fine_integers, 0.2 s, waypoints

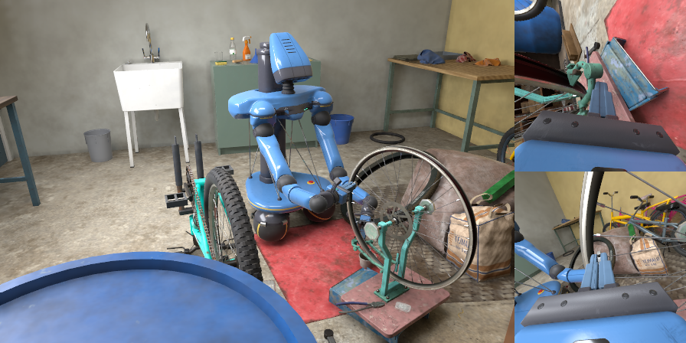R 669 -158 542, -7 99 7, 99 8 -13, 5. L 701 -98 239, 41 -73 -54, -27 47 -84, 0. Base. Camera 1731 -1416 1270, -76 53 -38, 58 81 -2
66929,-15778,54174,-11674,-10952,-10866,519,70085,-9763,23946,-6531,24792,-13482,0,0,0,0

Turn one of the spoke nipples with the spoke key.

66725,-15581,53112,-9228,-8103,-12437,0,70121,-9824,23994,-6553,24723,-13540,0,45,-8,1
